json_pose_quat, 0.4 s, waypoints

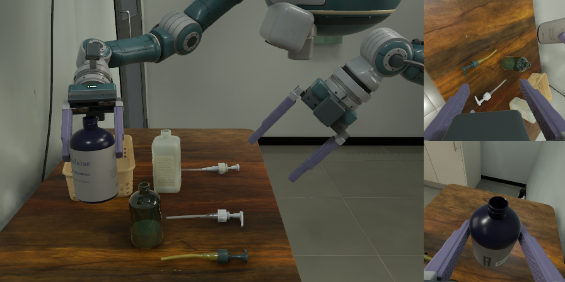R 530 -98 233, 47 70 -53, 83 -56 0, 70. L 314 107 222, 37 -53 -76, 38 -66 65, 80. Camera 838 476 482, -67 -66 -35, -70 71 0
{"right": {"position": [0.530, -0.098, 0.233], "rotation": [0.228, -0.771, -0.413, -0.428], "gripper": 0.070}, "left": {"position": [0.314, 0.107, 0.222], "rotation": [0.327, 0.904, 0.250, 0.115], "gripper": 0.080}}

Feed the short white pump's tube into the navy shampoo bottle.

{"right": {"position": [0.530, -0.098, 0.235], "rotation": [0.228, -0.772, -0.412, -0.428], "gripper": 0.060}, "left": {"position": [0.314, 0.107, 0.224], "rotation": [0.327, 0.904, 0.251, 0.115]}}
